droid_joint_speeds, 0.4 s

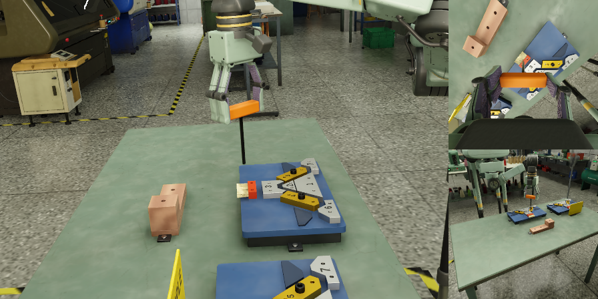R joints -77 114 74 101 -117 -100 20, 653 159 205, -1 0 -100, -77 -64 1, 79. Torso joints 603. Base. Camera 632 1030 446, 6 -94 -34, -100 -4 -7

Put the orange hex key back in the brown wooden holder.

[0.19, 0.03, 0.17, -0.36, 0.06, -0.01, -1.55, 0.43, -0.001, 0.000, 0.000, 0.000]
